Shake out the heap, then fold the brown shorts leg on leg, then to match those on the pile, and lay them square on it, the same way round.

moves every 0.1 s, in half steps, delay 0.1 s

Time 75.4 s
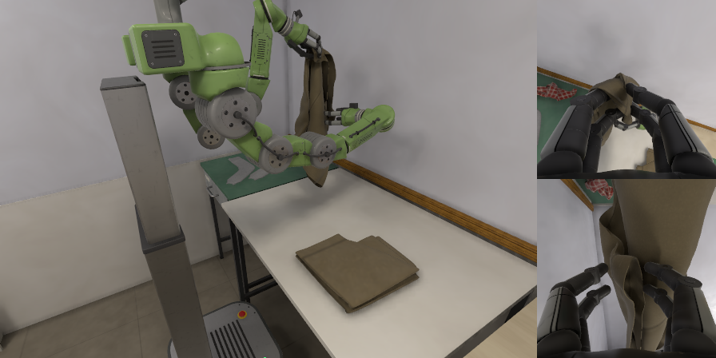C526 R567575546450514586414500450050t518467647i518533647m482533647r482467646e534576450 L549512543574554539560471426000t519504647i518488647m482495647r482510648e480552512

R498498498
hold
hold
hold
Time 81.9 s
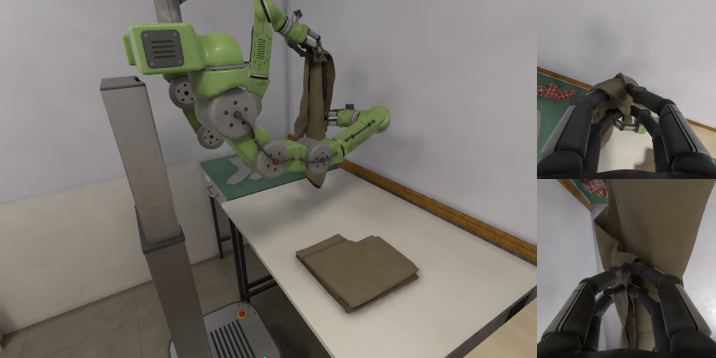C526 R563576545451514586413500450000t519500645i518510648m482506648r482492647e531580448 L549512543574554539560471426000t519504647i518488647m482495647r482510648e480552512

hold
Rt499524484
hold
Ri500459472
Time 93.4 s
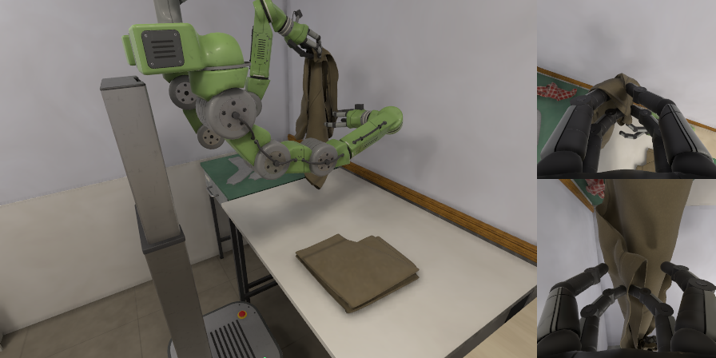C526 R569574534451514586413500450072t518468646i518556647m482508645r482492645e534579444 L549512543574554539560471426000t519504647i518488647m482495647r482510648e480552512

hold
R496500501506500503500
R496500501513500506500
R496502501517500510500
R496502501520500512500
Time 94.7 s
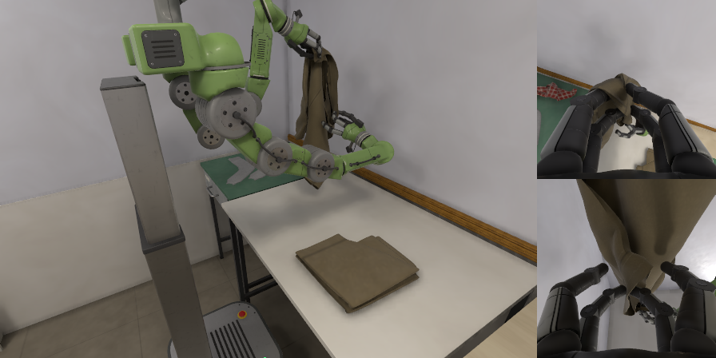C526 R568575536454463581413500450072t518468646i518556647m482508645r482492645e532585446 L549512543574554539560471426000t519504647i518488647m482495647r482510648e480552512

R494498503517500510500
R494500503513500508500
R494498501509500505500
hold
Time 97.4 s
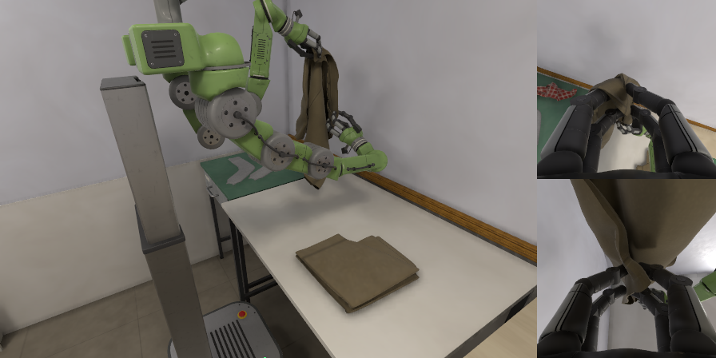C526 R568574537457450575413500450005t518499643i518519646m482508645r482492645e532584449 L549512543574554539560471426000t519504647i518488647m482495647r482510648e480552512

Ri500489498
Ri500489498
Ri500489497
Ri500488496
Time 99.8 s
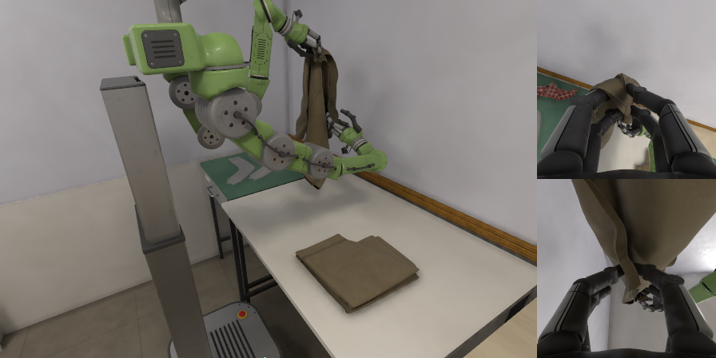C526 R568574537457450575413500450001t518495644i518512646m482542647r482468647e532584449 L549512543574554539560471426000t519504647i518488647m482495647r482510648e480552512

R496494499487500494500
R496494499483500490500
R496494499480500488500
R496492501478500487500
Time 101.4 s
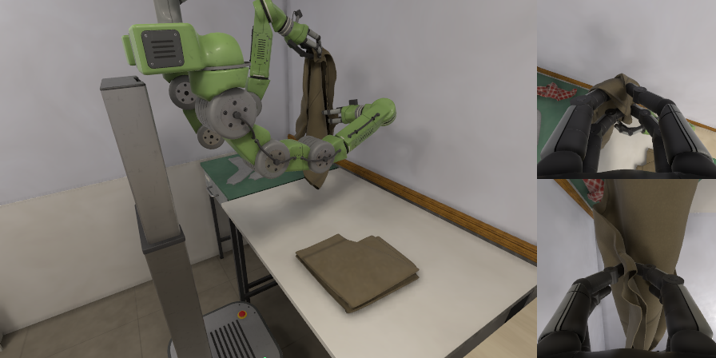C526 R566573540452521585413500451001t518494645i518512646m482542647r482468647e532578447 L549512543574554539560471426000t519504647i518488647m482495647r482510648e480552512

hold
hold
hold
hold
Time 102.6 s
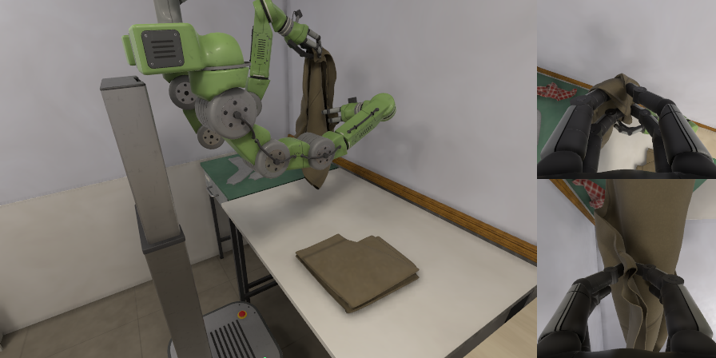C526 R566573540452527584413500450001t518494645i518511646m482542647r482468647e532576448 L549512543574554539560471426000t519504647i518488647m482495647r482510648e480552512

hold
hold
hold
hold
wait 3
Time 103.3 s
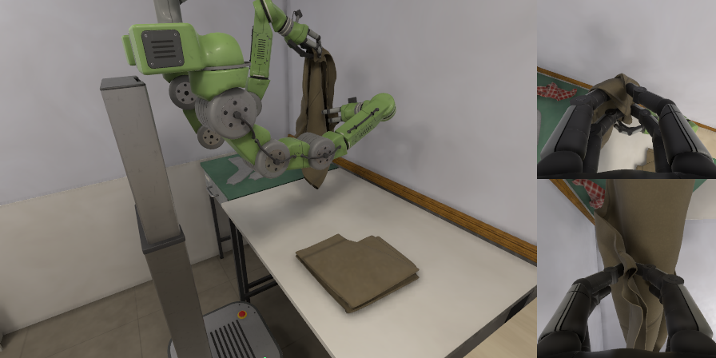C526 R566573540452527584413500450001t518494645i518511646m482542647r482468647e532576448 L549512543574554539560471426000t519504647i518488647m482495647r482510648e480552512

hold
hold
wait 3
R501498494
R504496487
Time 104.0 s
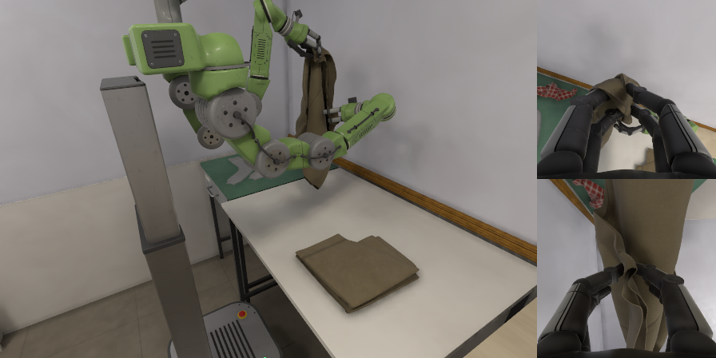C526 R566573540452527584413500450001t518494645i518511646m482542647r482468647e532576448 L549512543574554539560471426000t519504647i518488647m482495647r482510648e480552512

R508494483
R510494481
R510494483
R506496487
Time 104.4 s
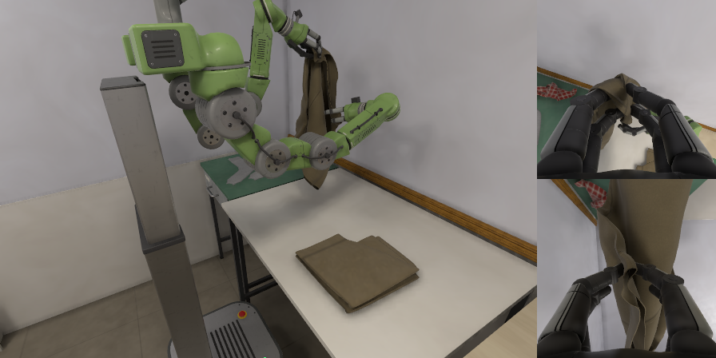C526 R568572537452527584413500451001t518494645i518511646m482542647r482468647e534575446 L549512543574554539560471426000t519504647i518488647m482495647r482510648e480552512

hold
hold
R498498498
hold
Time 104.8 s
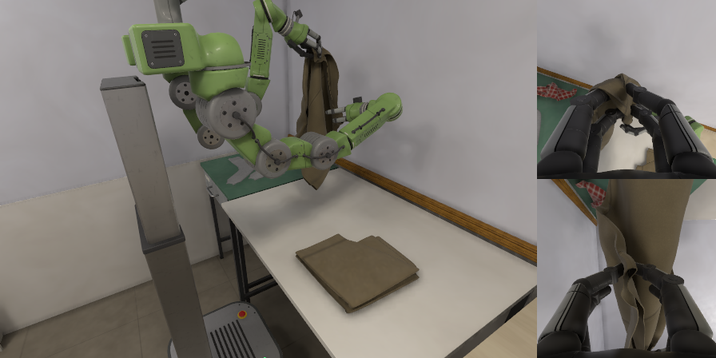C526 R569572536452527584413500451001t518494645i518511646m482542647r482468647e534575446 L549512543574554539560471426000t519504647i518488647m482495647r482510648e480552512

hold
hold
hold
hold
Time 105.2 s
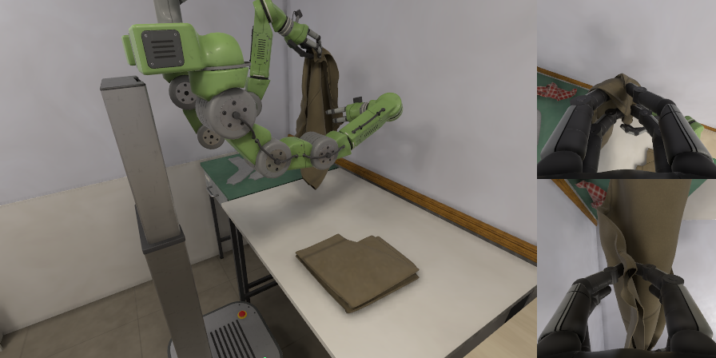C526 R570572535452527584413500450001t518494645i518511646m482542647r482468647e534575446 L549512543574554539560471426000t519504647i518488647m482495647r482510648e480552512

hold
Rm500495500r500504500
Rm500489500r500506502
Rm500487499r500511499
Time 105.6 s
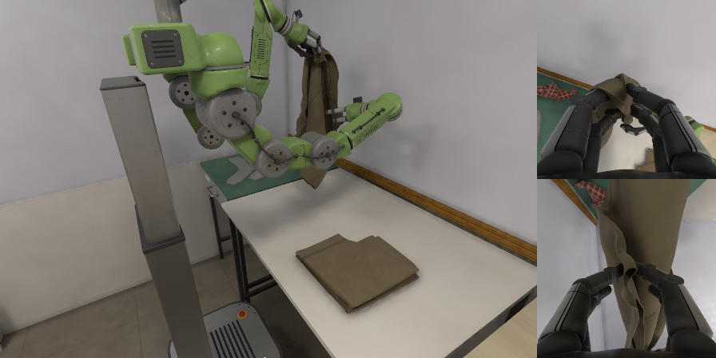C526 R570572535452527584413500450001t518494645i518511646m482541647r482469647e534575446 L549512543574554539560471426000t519504647i518488647m482495647r482510648e480552512

Rm500488499r500512498
Rm500489499r500513497
Rm500490500r500511498
Rm500490499r500510498
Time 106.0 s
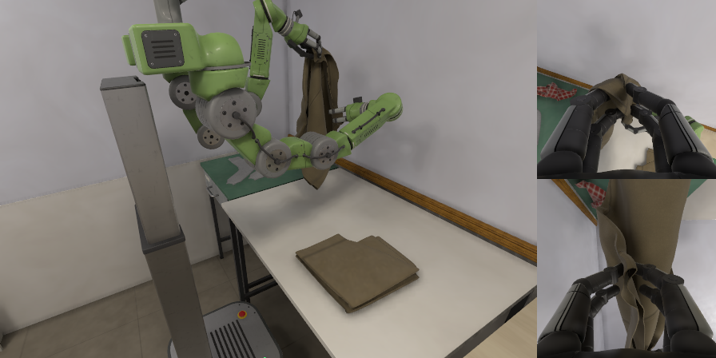C526 R570572535452527584413500451001t518494645i518511646m482527646r482482646e534575446 L549512543574554539560471426000t519504647i518488647m482495647r482510648e480552512

Rm500490499r500510498
Rm500490498r500510497
Rm500490498r500508498
Rm500490498
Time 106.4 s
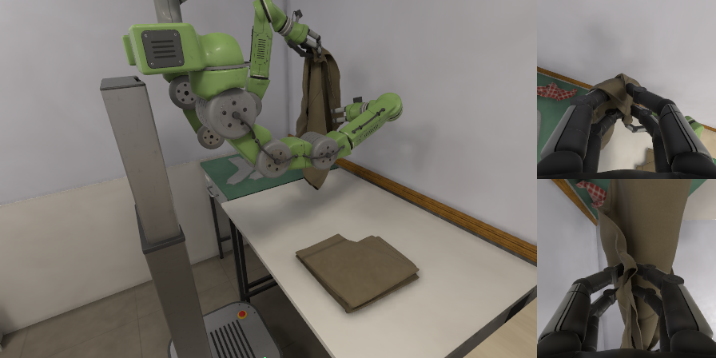C526 R570572535452527584413500451001t518494645i518511646m482514645r482495643e534575446 L549512543574554539560471426000t519504647i518488647m482495647r482510648e480552512

Rm500490498
Rm500489497
Ri500489496m500492497r500505499
Rt500513493i500475487m500479488r500519490
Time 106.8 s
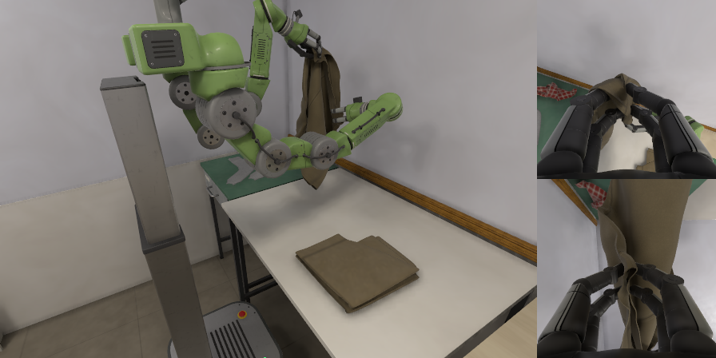C526 R570572535452527584413500451001t518494645i518511646m482511646r482494644e534575446 L549512543574554539560471426000t519504647i518488647m482495647r482510648e480552512

Rt500522487i500464477m500467479r500531480
hold
hold
hold
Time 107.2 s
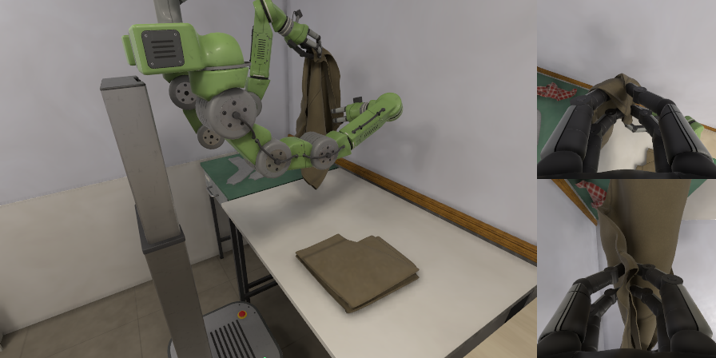C526 R570572535452527584413500451000t518495645i518511646m482510645r482495644e534575446 L549512543574554539560471426000t519504647i518488647m482495647r482510648e480552512

R496498501
hold
hold
Rt500522487
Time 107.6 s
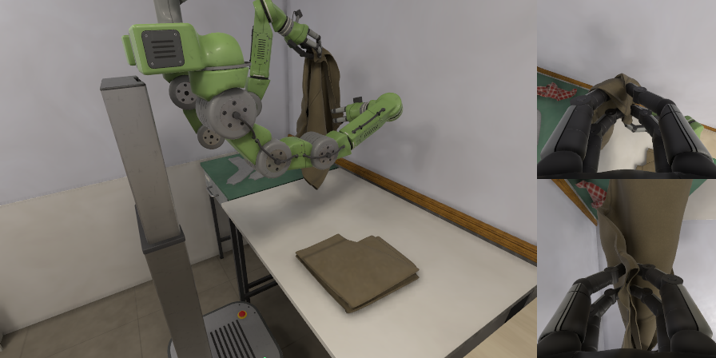C526 R570572536452527584413500450000t518495645i518511646m482510645r482495643e534575446 L549512543574554539560471426000t519504647i518488647m482495647r482510648e480552512

hold
hold
hold
hold
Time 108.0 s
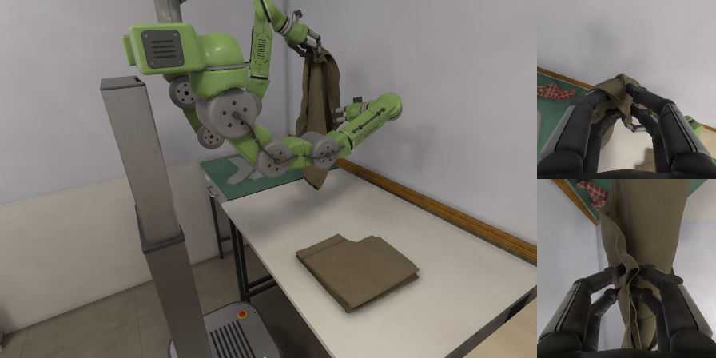C526 R570572536452527584413500450000t518495645i518511646m482510645r482495643e534575446 L549512543574554539560471426000t519504647i518488647m482495647r482510648e480552512

hold
hold
hold
hold
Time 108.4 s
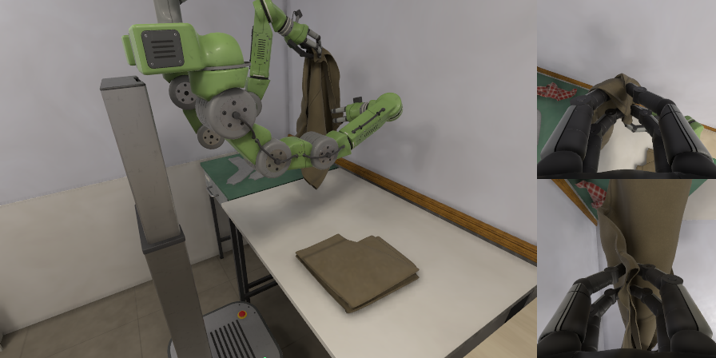C526 R570572536452527584413500450000t518495645i518511646m482510645r482495643e534575446 L549512543574554539560471426000t519504647i518488647m482495647r482510648e480552512

hold
hold
hold
hold
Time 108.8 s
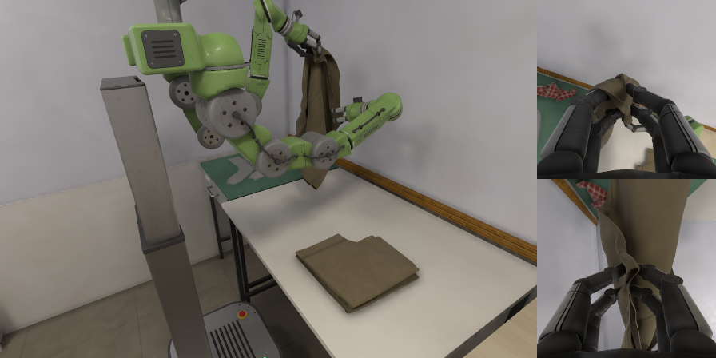C526 R570572536452527584413500451000t518495645i518511646m482510645r482495643e534575446 L549512543574554539560471426000t519504647i518488647m482495647r482510648e480552512

hold
hold
hold
hold
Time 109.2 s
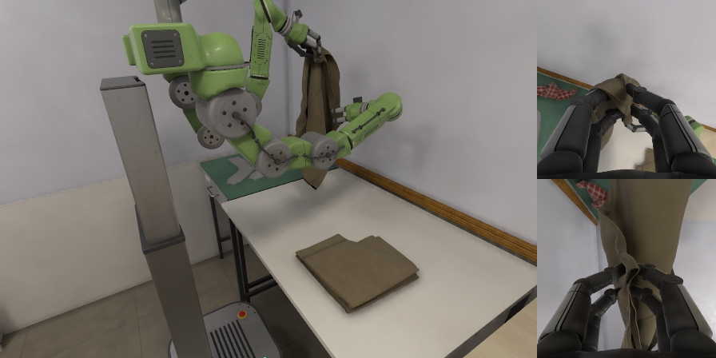C526 R570572536452527584413500451000t518495645i518511646m482510645r482495643e534575446 L549512543574554539560471426000t519504647i518488647m482495647r482510648e480552512

hold
hold
hold
hold
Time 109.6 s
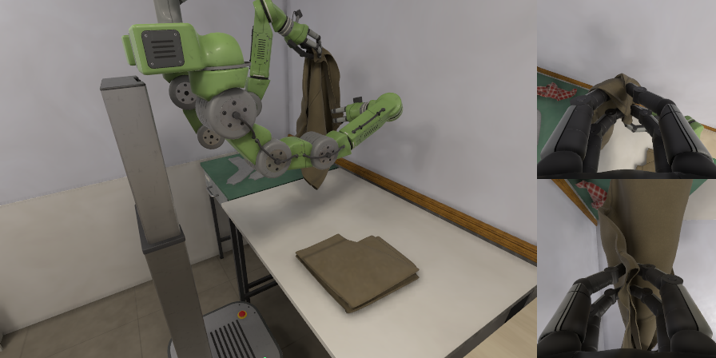C526 R570572536452527584413500451000t518495645i518511646m482510645r482495643e534575446 L549512543574554539560471426000t519504647i518488647m482495647r482510648e480552512

hold
hold
hold
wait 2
R499498496498500498500 L496498501
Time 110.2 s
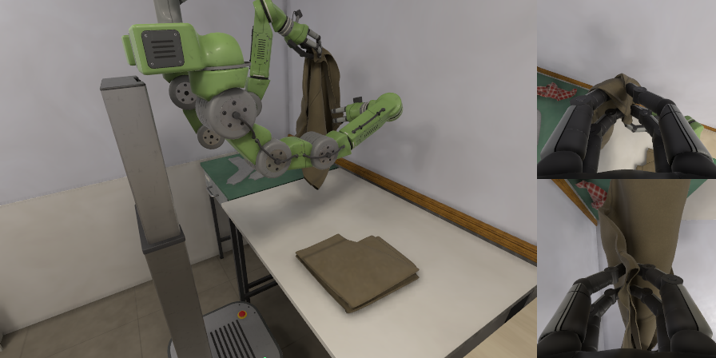C526 R570572536452527584413500450000t518495645i518511646m482510645r482495643e534575446 L549512543574554539560471426000t519504647i518488647m482495647r482510648e480552512

R501496492496500497500 L496498502
R501494490493500495500 L496500502
R501494490491502493500 L497500504
R502492488491502491500 L497500506500500502500
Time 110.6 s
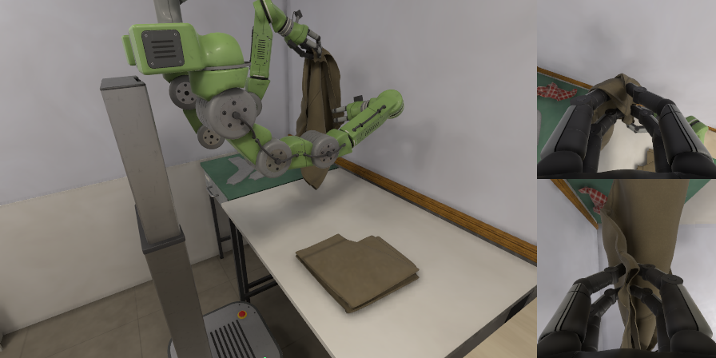C526 R570572534453532583413500451000t518495645i518511646m482510645r482495643e535574445 L549513543574554539560471426000t519504647i518488647m482495647r482510648e480552512

R504490485491500491500 L497500506
R504488485489502489500 L497502506
R504488485487502490500 L495502509
R504486483487502490500 L495502511500500502500
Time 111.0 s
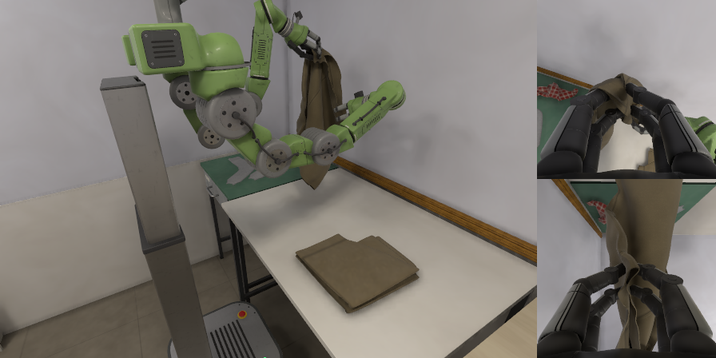C526 R572570531457542580412503452000t518495645i518511646m482510645r482495643e535571445 L549514545574555539561471426000t519504647i518488647m482495647r482510648e480552514

R506482481486502488500 L496504513
R506482481484502486500 L496504513500500502500
R506480481484502486500 L496504513
R504480481484504486500 L496504515500500502500
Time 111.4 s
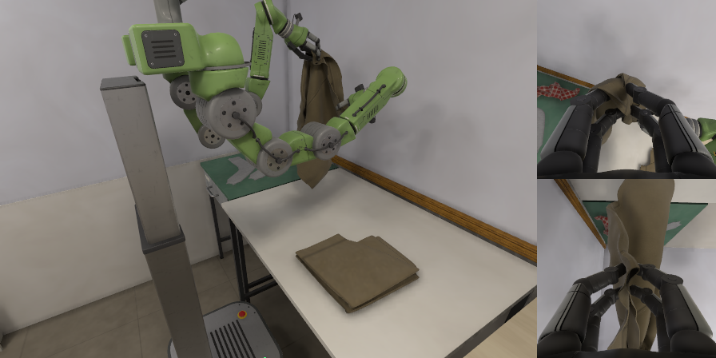C526 R574567528463554576412506453000t518495645i518511646m482510645r482495643e536567446 L549515549573557539561472426000t519504647i518488647m482495647r482510648e479552516

R503478479484504482500 L496506517498500502500
R503474477485506478500 L496508519498500502500
R503472477489508475500 L496508519499500504500
R505470477488510473500 L497508521499500504500
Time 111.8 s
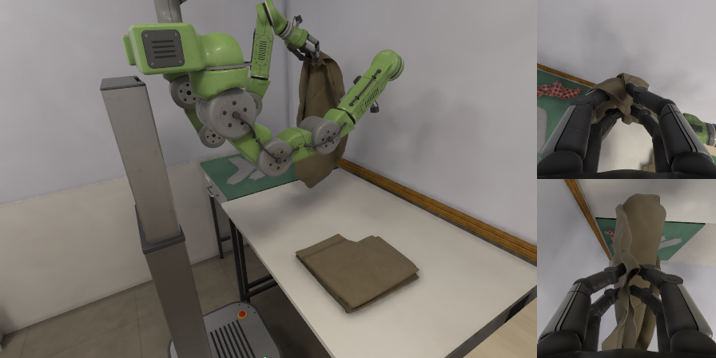C526 R576563523476567571411514456000t518495645i518511646m482510645r482495643e535563446 L549517553572559538562472426000t519504647i518488647m482495647r482510648e479553519

R505468475488510471500 L495510521499500504500
R503466477488510471500 L495512521499500504500
R503464479488510473500 L497510523499500504500
R502462482488510473500 L497510523499500504500
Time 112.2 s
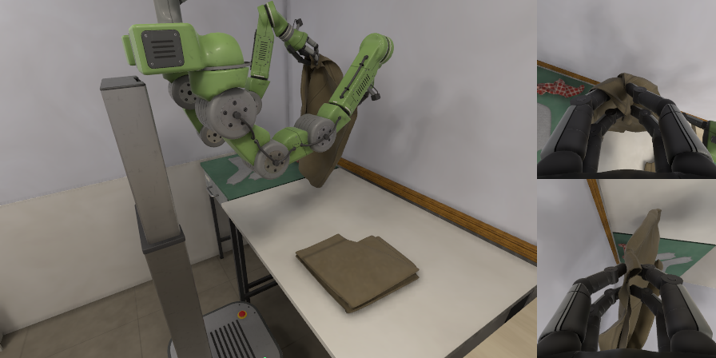C526 R578556518496575566413529461000t518495645i518510646m482510645r482495643e532561446 L548520558570562537562473427000t519504647i518488647m482495647r482510648e478552522

R500462484488510473500 L497510521499500504500
R498464488488510473500 L498510518499500504500
R499464490490510471500e482488514 L498508518
R497464490490512471500e476490517 L498508516500500502500
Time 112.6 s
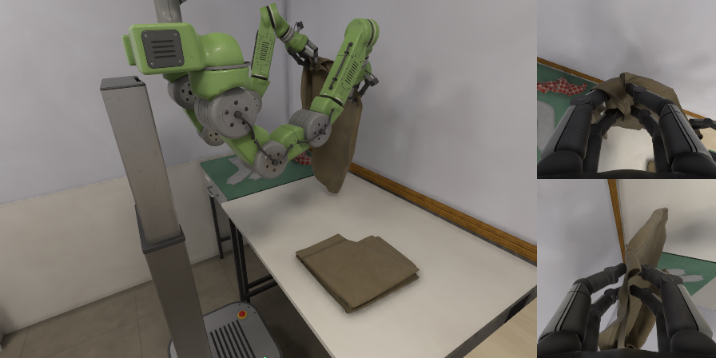C526 R580549515517579559417544465000t518495645i518510646m482510645r482495644e529558449 L549523563567565535563474427000t519504647i518488647m482495647r482510648e478552525

R497464490490512473500e478488515 L496506515498500502500e505502505
R497464490493512475500e480490515 L496506513499500504500e505500507
R497464492493510475500e482496520 L498506512
R497466492493510477500e485498522 L500506512500500502500
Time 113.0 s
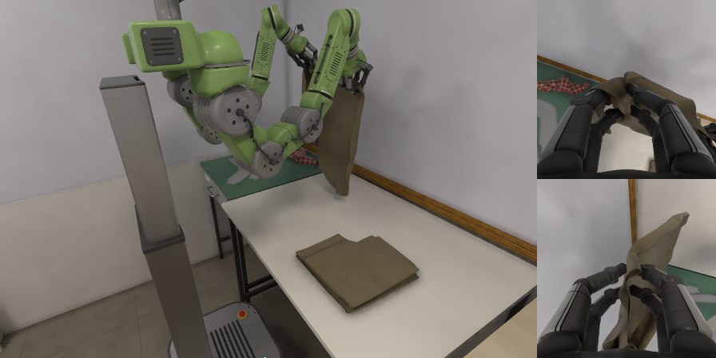C526 R580542514535577553424556468000t518495645i518510646m482510645r482495644e524556452 L549525566566567535564474427000t519504647i518488647m482495647r482510648e478552527

R499468494493510479500e484496518 L502506512500498502500
R497470494493508481500e486494518 L499504510500498502500
R497472494493508481500e490498517 L497504508500500502500
R497474494496508482500e492500517 L497502506500500502500
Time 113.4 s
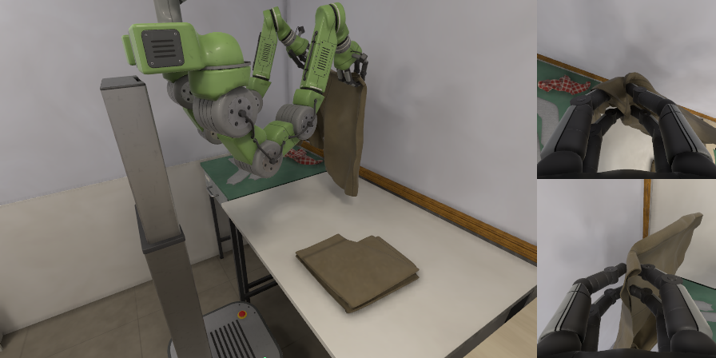C526 R580535513550573546431566470000t518494645i518510646m482510645r482495644e520555456 L549527569565568534564475428000t519504647i518488647m482495647r482510648e479553529

R495478495496506486500e496500517 L497502504
R497482494496504488500 L497502504
R499484494497504490500 L499500504500498502500
R499490494
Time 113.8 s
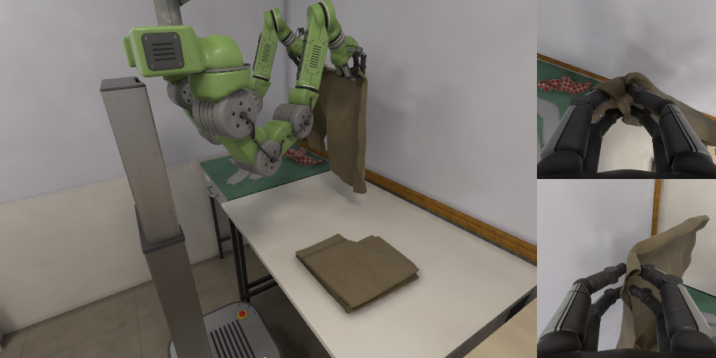C526 R580530513561568541438573471000t518494645i518510646m482510645r482495644e518555459 L549528571564569534564476428000t519504647i518488647m482495647r482510648e479553530

L498498498500500500500
R498498496500500498500
hold
hold
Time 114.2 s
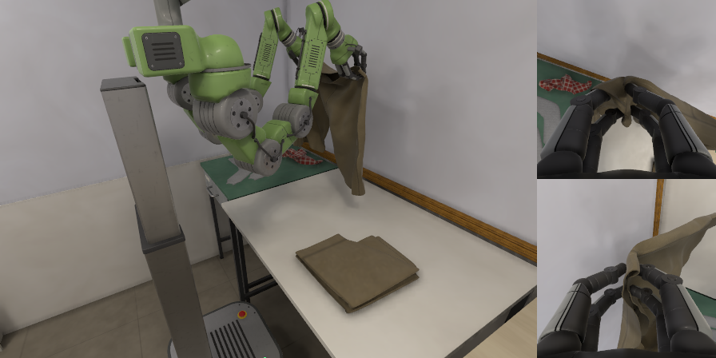C526 R581529512562567540439574471000t518494645i518510646m482510645r482495644e518555460 L549528571564569534565476428000t519504647i518488647m482495647r482510648e479552530

hold
hold
L497498494
hold
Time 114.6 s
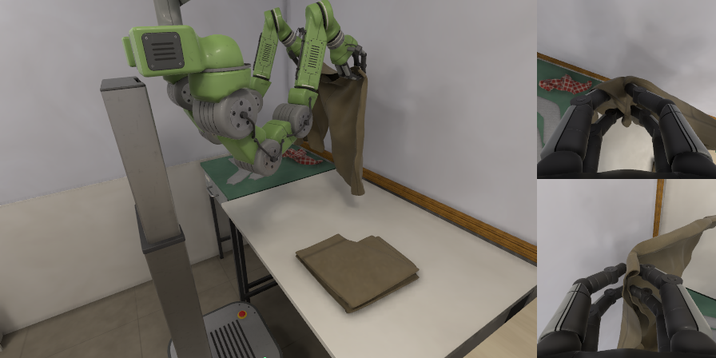C526 R581529513562567540439574470000t518494645i518510646m482510645r482495644e518555460 L549528571564569534565476428000t519504647i518488647m482495647r482510648e479552530

hold
hold
hold
hold
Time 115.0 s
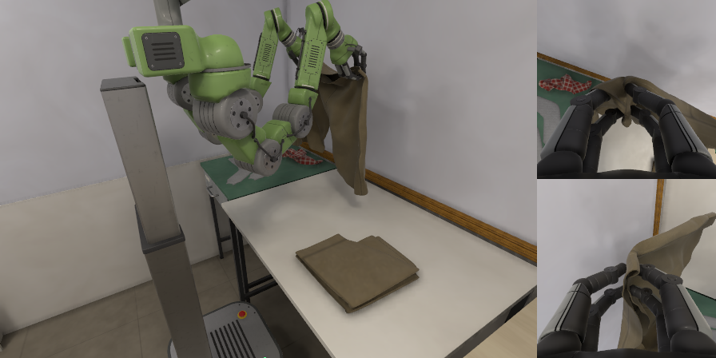C526 R581529513562567540439574470000t518494645i518510646m482510645r482495644e518555460 L549528571564569534565476428000t519504647i518488647m482495647r482510648e479553530

hold
hold
Rt500523486
hold
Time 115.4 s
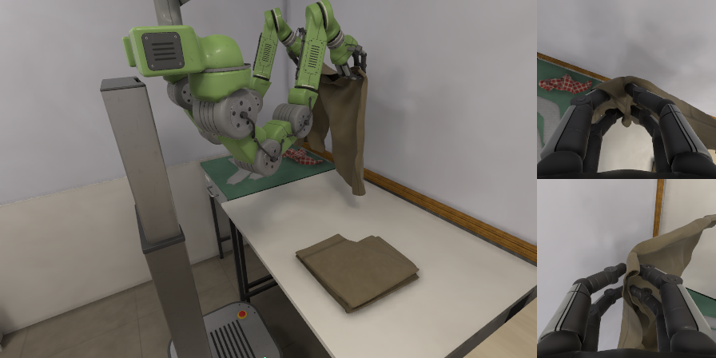C526 R581529513562567540439574470000t518494645i518510646m482510645r482495644e518555460 L549528571564569534565476428000t519504647i518488647m482495647r482510648e479553530

hold
hold
hold
hold
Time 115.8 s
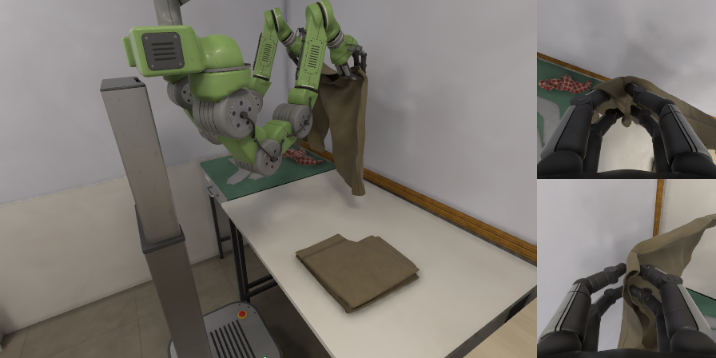C526 R581529513562567540439574470000t519494645i518510646m482510645r482495644e518555460 L549528571564569534565476428000t519504647i518488647m482495647r482510648e479553530

hold
hold
hold
hold
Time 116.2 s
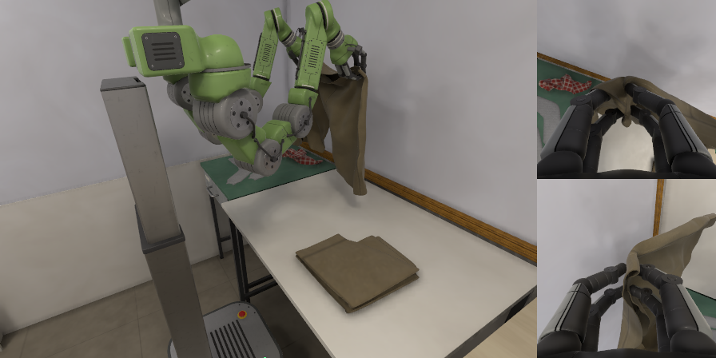C526 R581529513562567540439574470000t519494645i518510646m482510645r482495644e518555460 L549528571564569534565476428000t519504647i518488647m482495647r482510648e479553530

hold
hold
hold
hold
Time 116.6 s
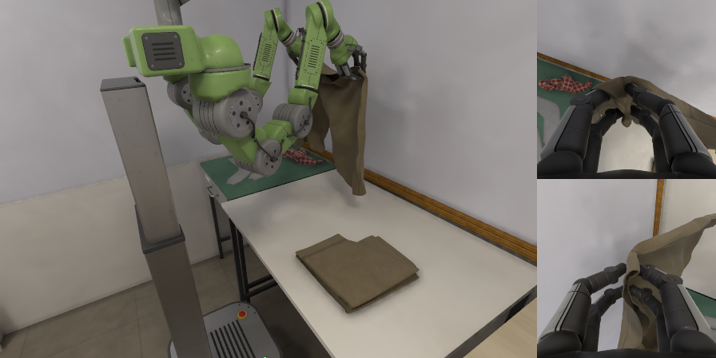C526 R581529513562567540439574470000t519494645i518510646m482510645r482495644e518555460 L549528571564569534565476428000t519504647i518488647m482495647r482510648e479553530

hold
hold
hold
hold
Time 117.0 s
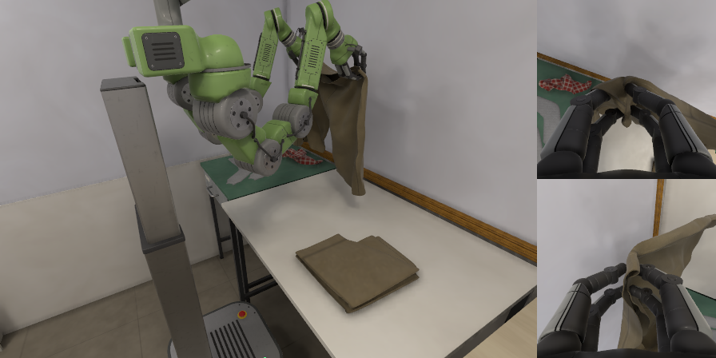C526 R581529513562567540439574470000t519494645i518510646m482510645r482495644e518555460 L549528571564569534565476428000t519504647i518488647m482495647r482510648e479553530

hold
hold
hold
hold
hold
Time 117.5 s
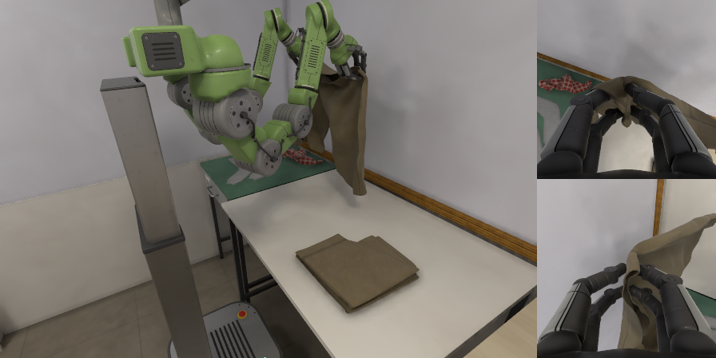C526 R581529513562567540439574470000t519494645i518510646m482510645r482495644e518555460 L549528571564569534565476428000t519504647i518488647m482495647r482510648e479553530

hold
hold
hold
hold
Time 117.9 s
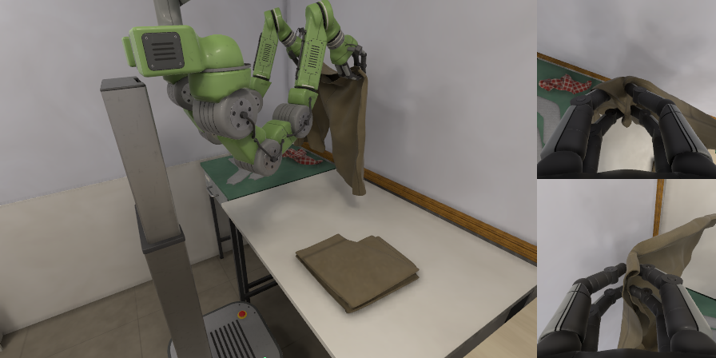C526 R581529513562567540439574470000t519494645i518510646m482510645r482495644e518555460 L549528571564569534565476428000t519504647i518488647m482495647r482510648e479553530

Lt499481488i500529484
Lt499509498i500493499
Lt499510498
Lt500513500i500492500
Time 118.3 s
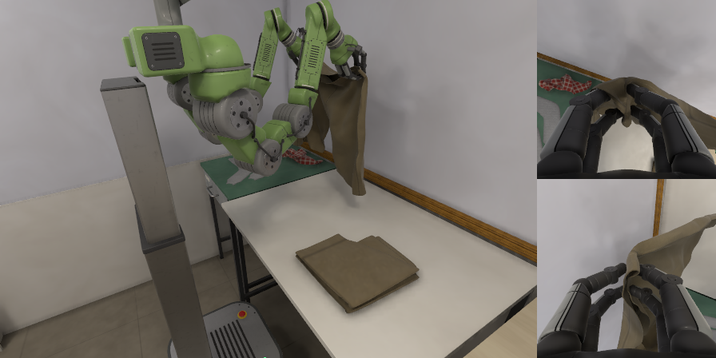C526 R581529513562567540439574470000t519494645i518510646m482510645r482495644e518555460 L549528571564569534565476428004t518508645i518488646m482495647r482510648e479553530

Lt500517502i500489501
Lt500518501i500489501
Lt500518500i500489501
Li500489500
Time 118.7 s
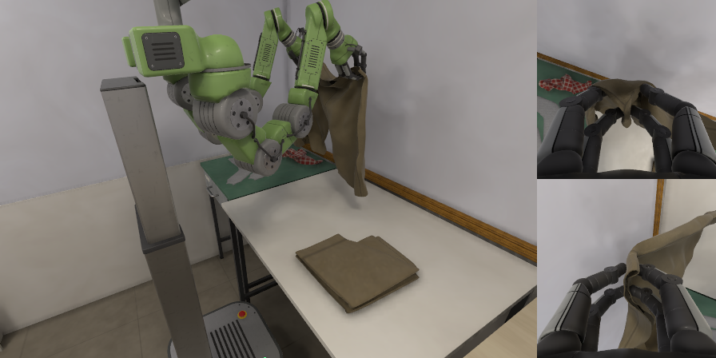C526 R581529513562567540439574470000t519494645i518510646m482510645r482495644e518555460 L549528571564569534565476428033t518526647i518477646m482495647r482510648e479553530

Li500489500
Li500491500
L498498496500500500500
hold
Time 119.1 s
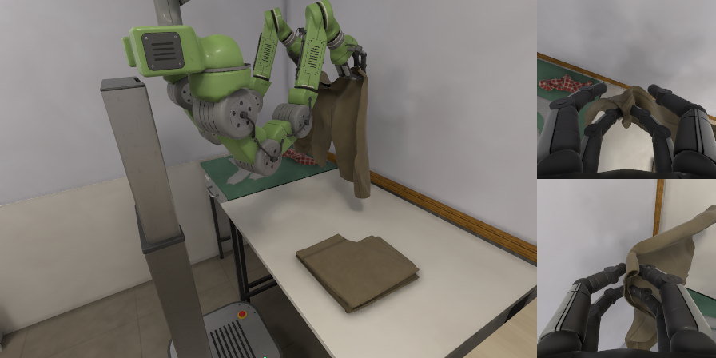C526 R581529513562567540439574470000t519494645i518510646m482510645r482495644e518555460 L549528571564569534565476428057t518537646i518464647m482495647r482510648e479552530

hold
hold
hold
hold
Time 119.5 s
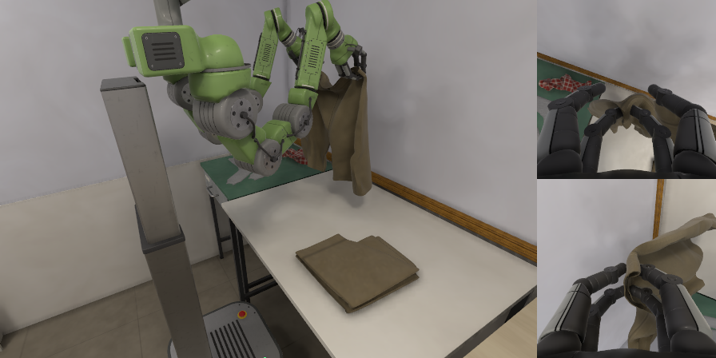C526 R581529513562567540439574470000t519494645i518510646m482510645r482495644e518555460 L549528571564569534565476428058t518537646i518463647m482495647r482510648e479552530

hold
hold
hold
hold
